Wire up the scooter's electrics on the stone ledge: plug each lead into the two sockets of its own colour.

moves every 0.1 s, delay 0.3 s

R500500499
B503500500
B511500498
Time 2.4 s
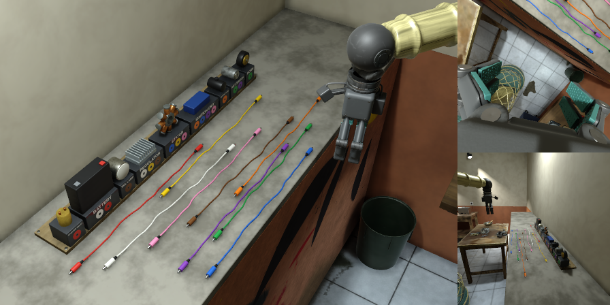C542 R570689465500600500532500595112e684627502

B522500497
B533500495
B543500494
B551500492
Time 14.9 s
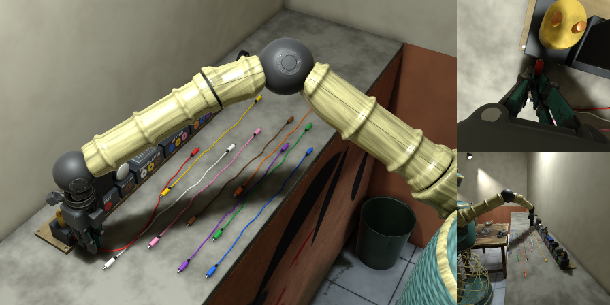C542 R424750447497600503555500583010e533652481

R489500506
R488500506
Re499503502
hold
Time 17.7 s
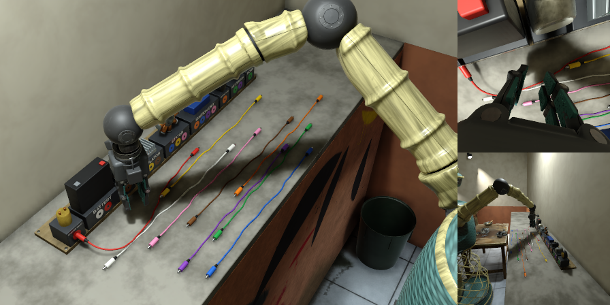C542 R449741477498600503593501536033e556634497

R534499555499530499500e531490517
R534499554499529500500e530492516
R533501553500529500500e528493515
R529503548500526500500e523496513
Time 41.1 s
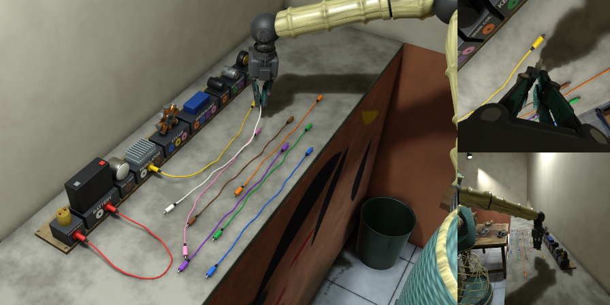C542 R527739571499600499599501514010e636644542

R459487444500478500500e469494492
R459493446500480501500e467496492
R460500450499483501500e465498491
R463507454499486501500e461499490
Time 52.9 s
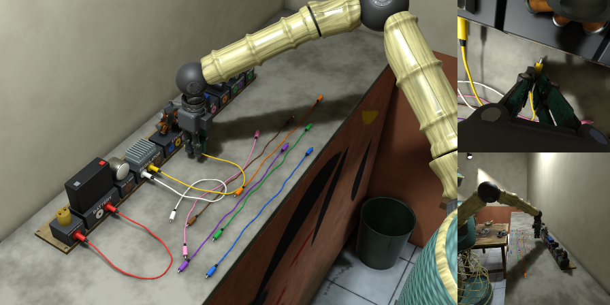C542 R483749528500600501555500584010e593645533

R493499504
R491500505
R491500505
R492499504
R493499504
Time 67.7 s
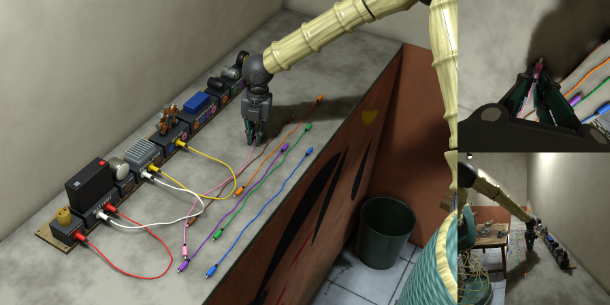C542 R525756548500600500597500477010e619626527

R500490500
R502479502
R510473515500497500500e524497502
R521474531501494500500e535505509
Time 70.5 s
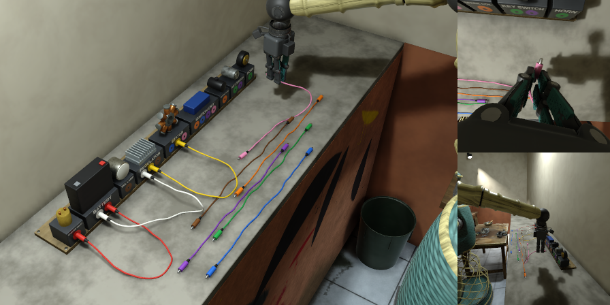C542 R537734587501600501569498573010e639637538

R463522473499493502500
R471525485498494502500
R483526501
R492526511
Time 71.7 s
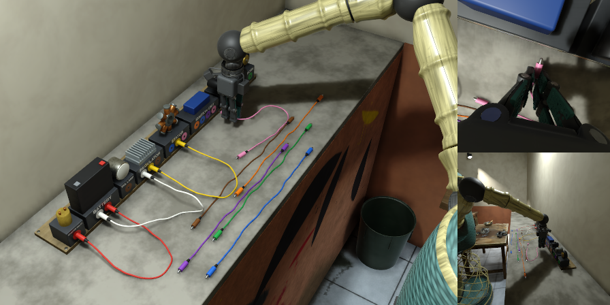C542 R508749566499600500555500583010e614641538

hold
hold
hold
hold
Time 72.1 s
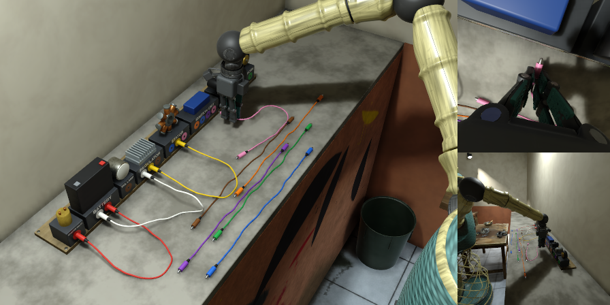C542 R508749566499600500555500583010e615642539

R499498498
R500499499
hold
R500499499
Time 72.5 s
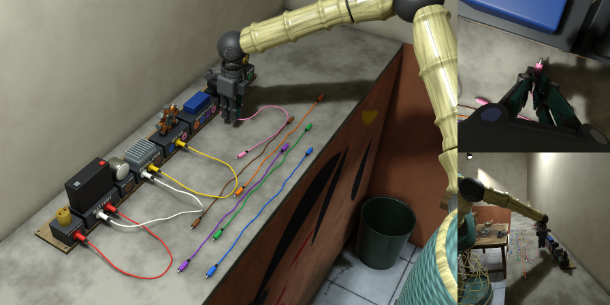C542 R507749565499600501555500583010e615642539

hold
hold
hold
hold
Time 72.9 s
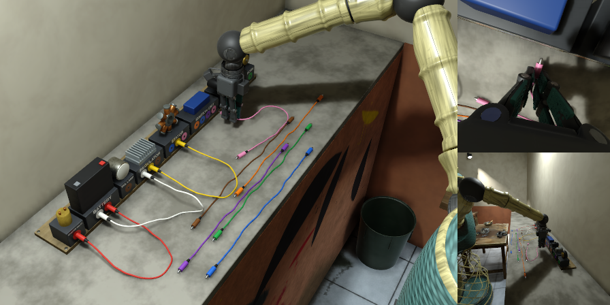C542 R508749566499600500555500583010e615642539

hold
hold
R495500501e496504502
R491502505e492506502
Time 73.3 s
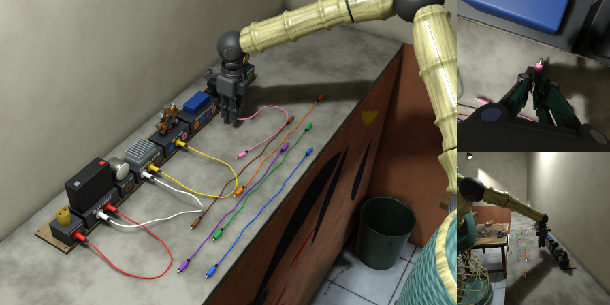C542 R507749565499600500555500583010e615642539

R490503507e490505501
R491500506e491504500
R492498504
R492499503
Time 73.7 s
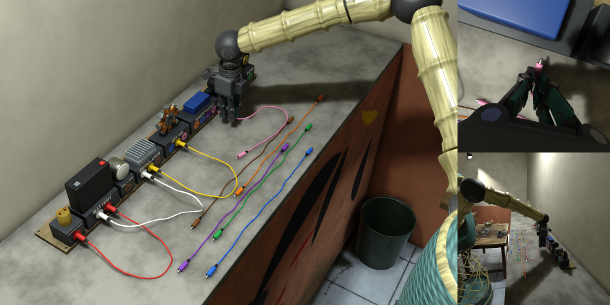C542 R505750567500600500555500583010e612644539

hold
hold
hold
R492500503
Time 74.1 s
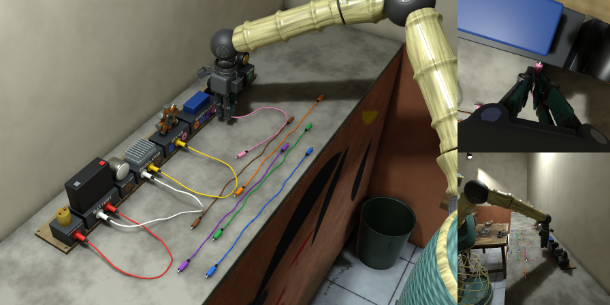C542 R503749569500600500556500583010e609645539

R489499505
R487500506
R486500507
R487500507
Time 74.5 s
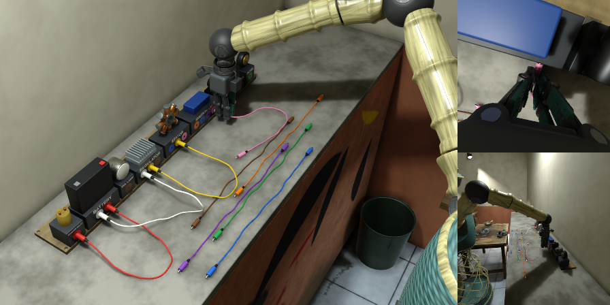C542 R503749569501600500556500583010e609645539

R488500504
R489500505
hold
R490500504
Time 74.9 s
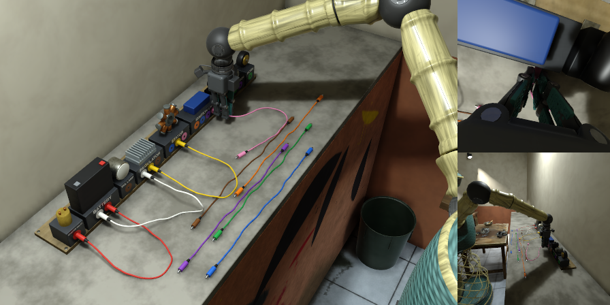C542 R502749570502600499555500583010e606646539

R495500501
R499499499502499503511
R500499498
hold
R501499498500500501500
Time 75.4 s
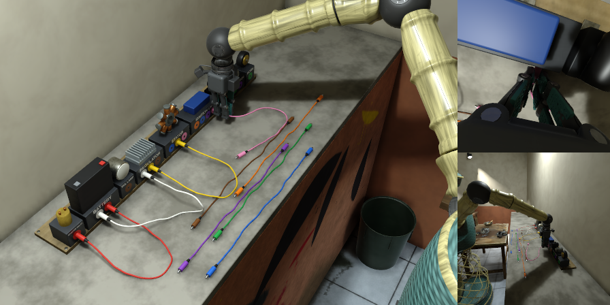C542 R502749570501600500555500583010e607645539

R503498500
R505490499e508498501
R507481495500499500512e512494500
R513479485500491500500e520491500
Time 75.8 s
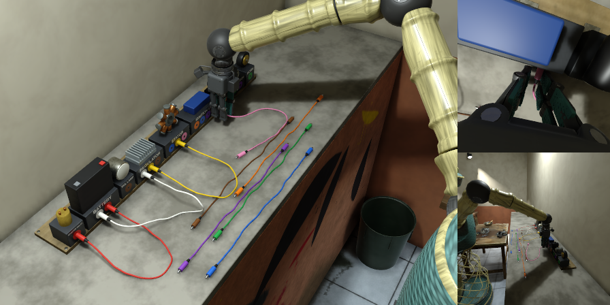C542 R501749569499600501555500584021e608645538

R518484475501481500500e525493501
R517492473500472499500e525500504
R514499474500467499500e519506507
R510503475500464499500e517508508
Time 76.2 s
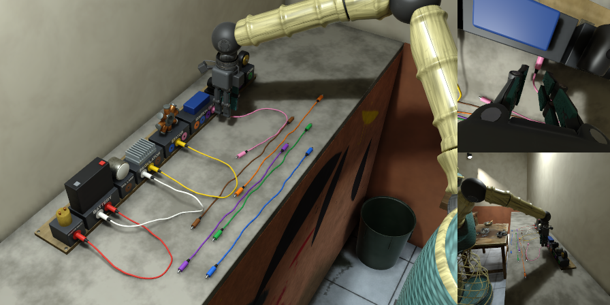C542 R505743567499600500550500587033e615642539

R510503474500463499500
R511503473500463499500
R511502473500464500500e514509507
R511503474500466500500e514511507
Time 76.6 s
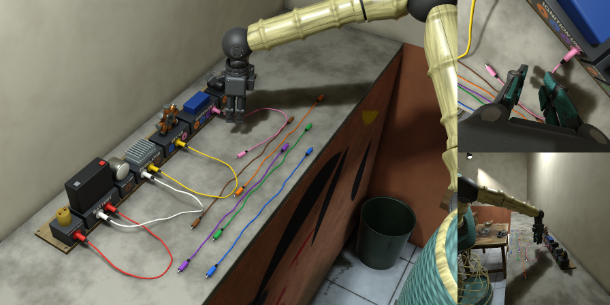C542 R512742554500600501498499600033e626644542

R510505476499470499500e511510506
R509508480499479499500
R506509483500487500500
R504508488500494500500
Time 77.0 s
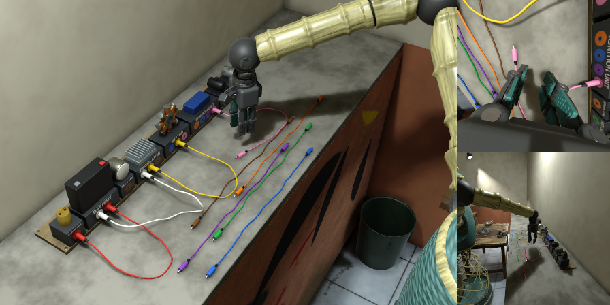C542 R516743544499600501453499588033e630647544

R503505493
R501503497
hold
hold
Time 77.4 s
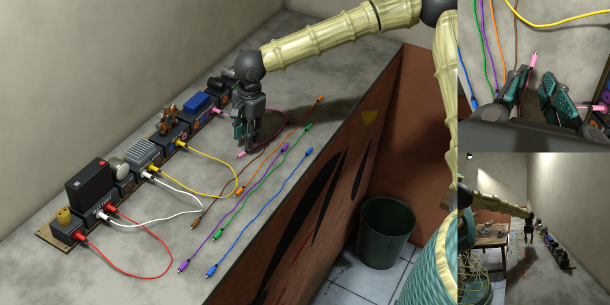C542 R519747537500600500434499575033e632649545

R500499499
hold
hold
hold
hold
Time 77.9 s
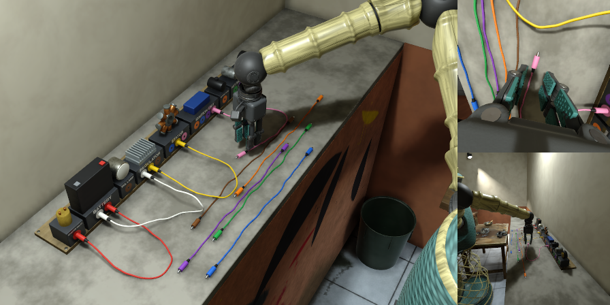C542 R519748536500600500434500575033e632649545

R500500500
R500501502
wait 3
R500506495500500500488
R500513493500499500500
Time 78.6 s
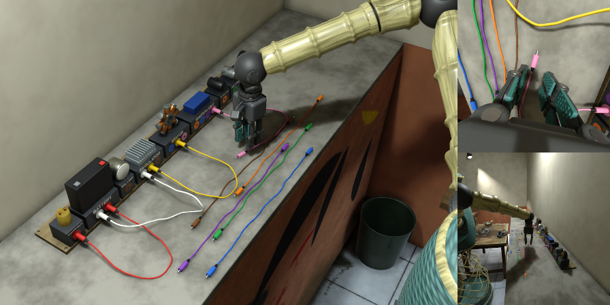C542 R519748537500600500434500575033e632649545

R499516494
R499515497e495505503
R500512499e497506503
R500508499
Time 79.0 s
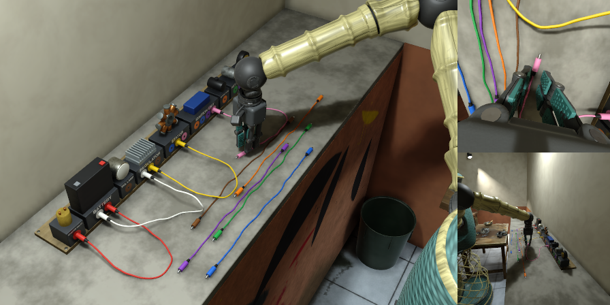C542 R519752535500600500433500575021e631650545

R500504499
R500502499500500500490
R500502499500500500479
hold
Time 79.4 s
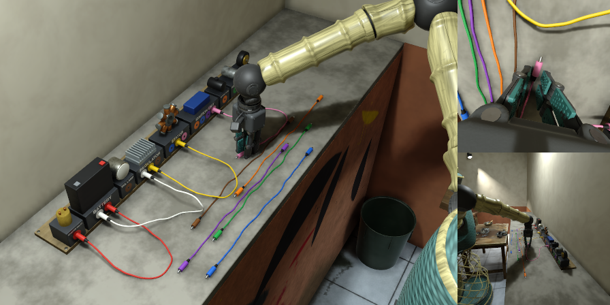C542 R519756535500600500433500575021e629651546

hold
hold
hold
hold
hold
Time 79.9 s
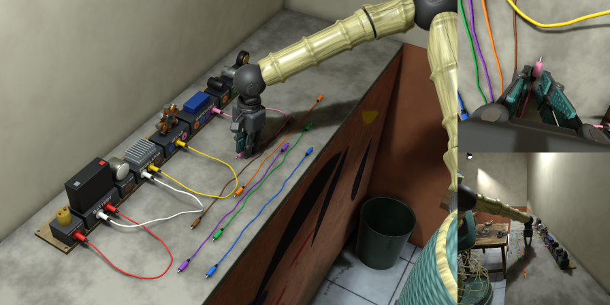C542 R519756535500600500433500575019e629651546

hold
hold
R500490499
R498478499500502500500
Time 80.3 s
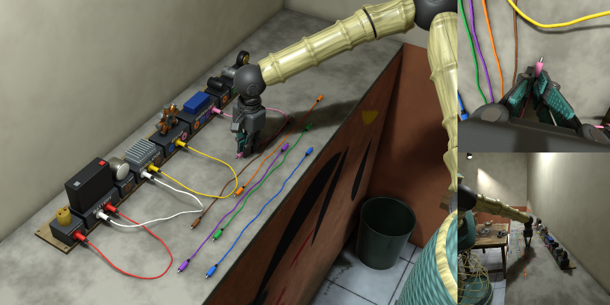C542 R519756535500600500433500575010e629651546

R491469498500513500500e497485492
R482469496500525500500e486480488
R474476495500533500500e476477484
R472486495500536500500e470478482
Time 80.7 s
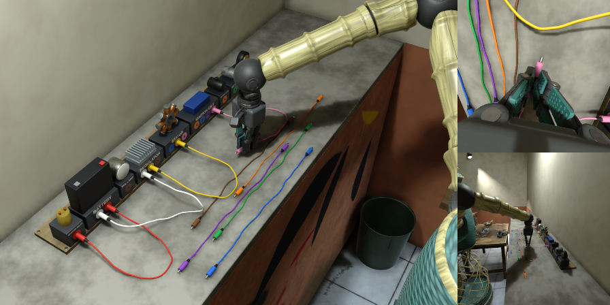C542 R518750535500600500436500577010e630650545

R471493495500538500500e468480482
R472496495500538501500e468483482
R472500495500539501500e467485481
R472503495500538501500e467487481
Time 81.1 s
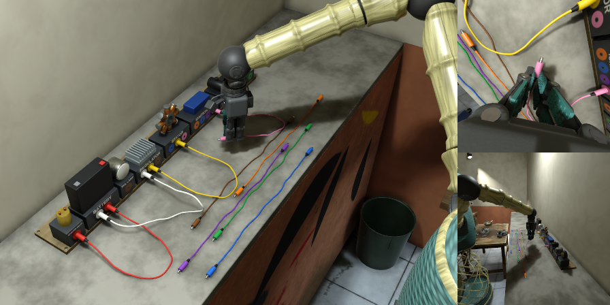C542 R506741533500600500489500599010e617638537

R473508497500533501500e467492483
R476512499500527501500e470497486
R483515502500516501500e477503493
R489516505e485507500
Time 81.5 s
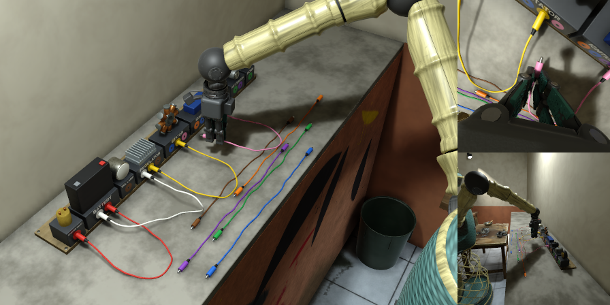C542 R495742532500600500538500593010e606634530

R493511505e490507502
R495504503e494505501
R497500501
hold
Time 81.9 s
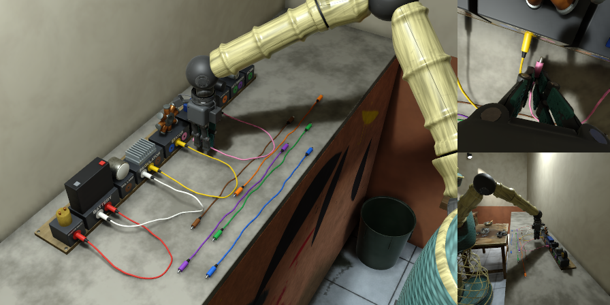C542 R488749533499600500555500583010e596634527

hold
hold
hold
R496499502
R492499504
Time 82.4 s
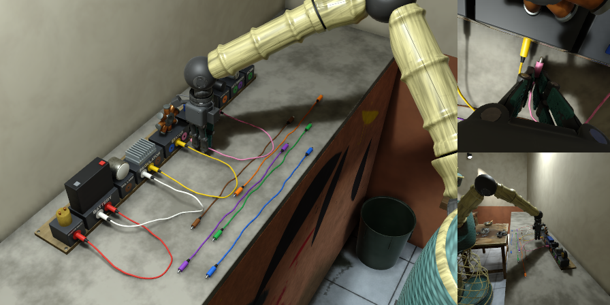C542 R487749534499600500555500584010e594636527

R491500505
R491500505
R492499504
R492499504
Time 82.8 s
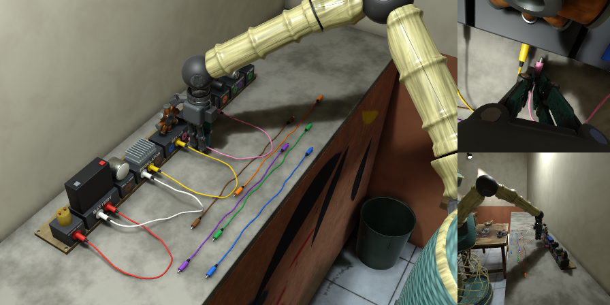C542 R485749535499600500555500584010e593636527

R491499505501500500500
R490499506
R488500507
R488500507
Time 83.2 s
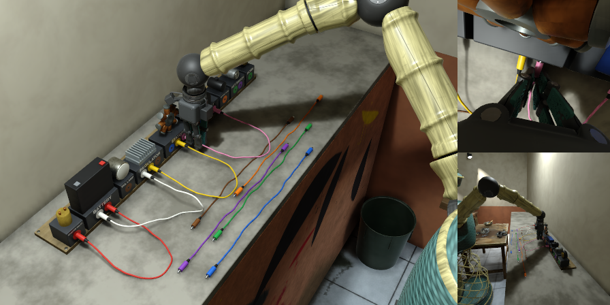C542 R482749537500600500555500583010e590638527

R489500506
hold
R489500507
hold
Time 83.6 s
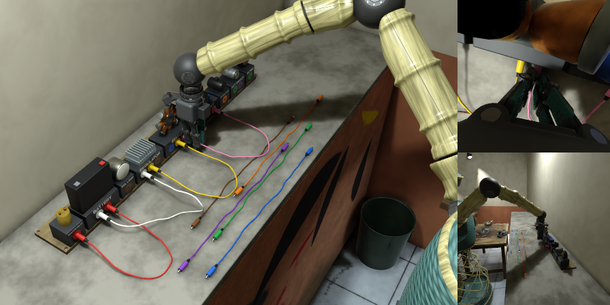C542 R481749538501600500555499584010e587639526

R490500506
R495500503e505500503
R500500500501500503510
R501500499
hold
R499499499501500501500
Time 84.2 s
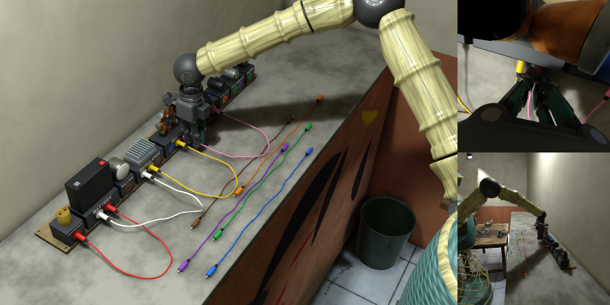C542 R481749538501600500555499583010e589639527

hold
hold
R501498499
R503490497
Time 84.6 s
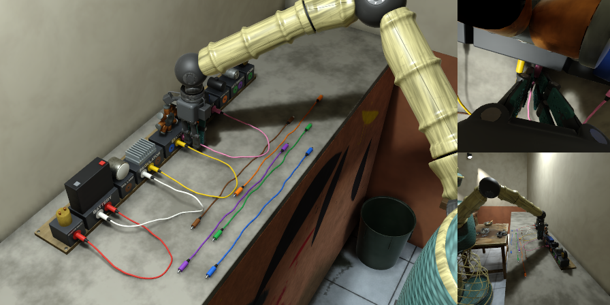C542 R481749538500600500555500583018e589639527

R506481493500498500513
R512479480500490500500
R515485467500481500500
R511492459500472499500e511496502
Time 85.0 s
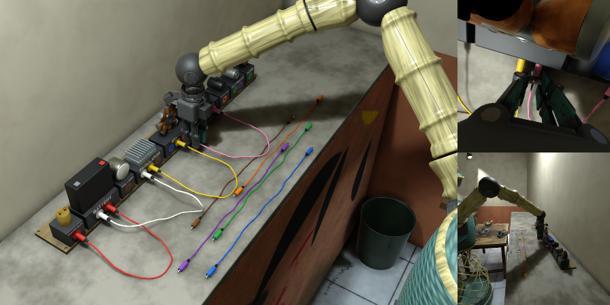C542 R482748538499600501555500583020e590637527

R505499455500466499500e503502503
R501504454500463499500e498504502
R501503454500462499500e495505501
R502502454500463499500e494505501
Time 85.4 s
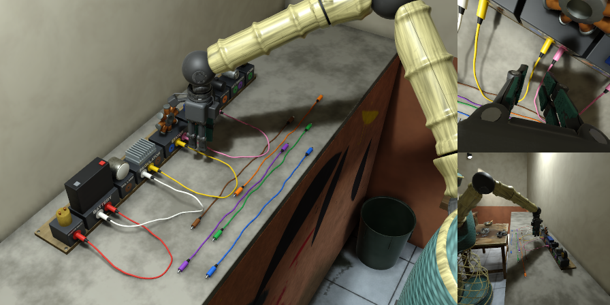C542 R487741525499600501531500595033e596633526

R502502454499463500500e492505501
R501503454499463500500e490505500
R501503455499464500500e488505498
R501504455500465499500e487506498
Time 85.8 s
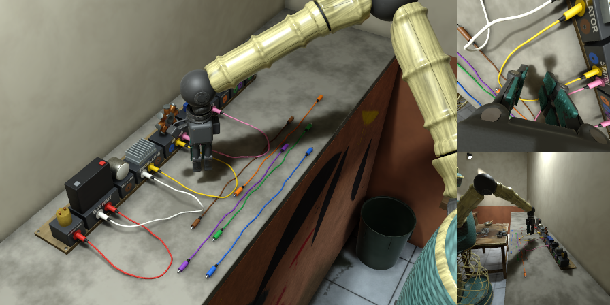C542 R487742503500600501469499595033e594635527

R502505458500469499500
R501507467500478500500
R501509478499488500500
R501508487499495500500
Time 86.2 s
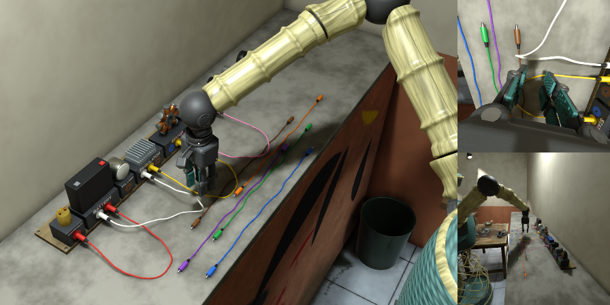C542 R488744486500600501428500570033e589636526

R500506493
hold
hold
hold
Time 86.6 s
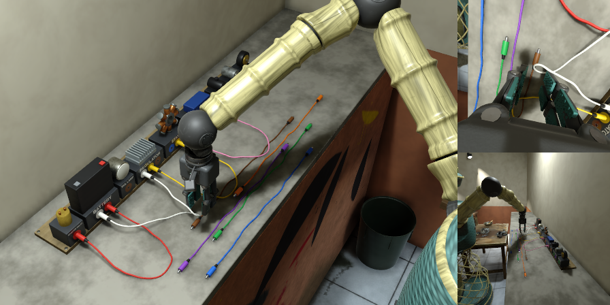C542 R488747475500600501414500552033e584637523

R500500499
R500500499
hold
R500501499500500500487
R501507498500498500500
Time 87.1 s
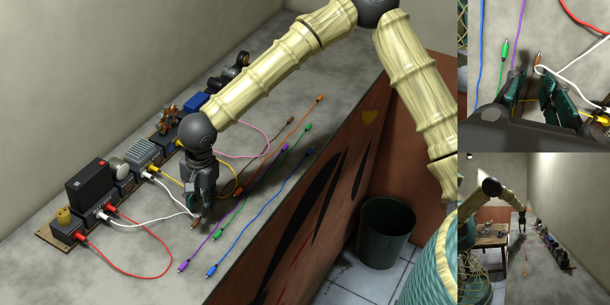C542 R488748474500600500415500552033e584637523

R501514497500496500500
R500516498500496500500e494509503
R500515499e495509504
R501512499
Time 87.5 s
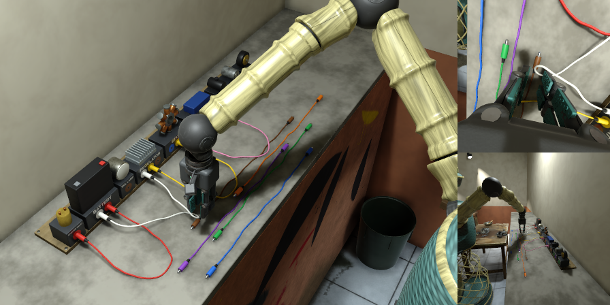C542 R488749474500600500414500551019e583638523

R501508499
R500505499
R500505500500500500480
hold
